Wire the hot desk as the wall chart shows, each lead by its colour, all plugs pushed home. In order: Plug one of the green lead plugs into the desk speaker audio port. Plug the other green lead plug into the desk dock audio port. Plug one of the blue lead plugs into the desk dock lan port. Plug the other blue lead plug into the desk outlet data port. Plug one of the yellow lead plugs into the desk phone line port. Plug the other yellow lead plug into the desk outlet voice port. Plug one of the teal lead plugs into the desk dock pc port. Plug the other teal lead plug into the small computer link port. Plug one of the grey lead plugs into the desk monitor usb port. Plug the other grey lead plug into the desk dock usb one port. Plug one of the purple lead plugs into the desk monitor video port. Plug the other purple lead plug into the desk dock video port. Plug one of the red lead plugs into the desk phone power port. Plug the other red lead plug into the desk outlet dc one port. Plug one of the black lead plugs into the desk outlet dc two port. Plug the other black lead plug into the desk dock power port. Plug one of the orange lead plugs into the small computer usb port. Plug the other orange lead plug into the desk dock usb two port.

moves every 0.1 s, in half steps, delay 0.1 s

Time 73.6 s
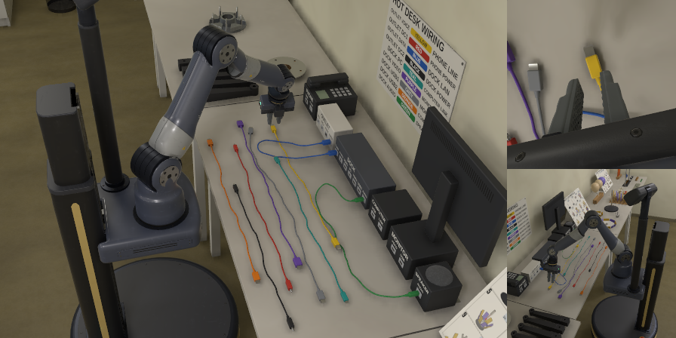C541 R526809672494595530598500520021e480701609

hold
hold
R502510502
R504524506498500500500
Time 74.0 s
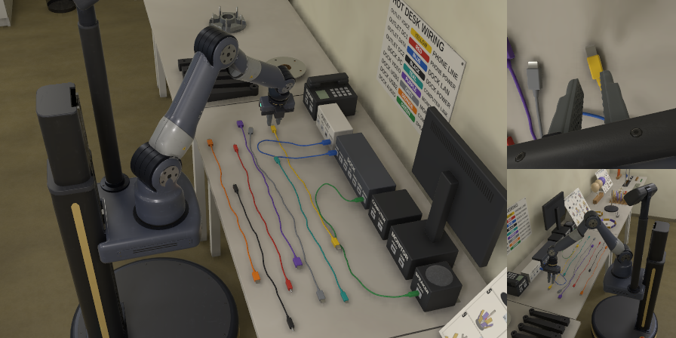C541 R526810673494595531598500522021e481701610

R504534510
R502536510
R502528508
R500518504
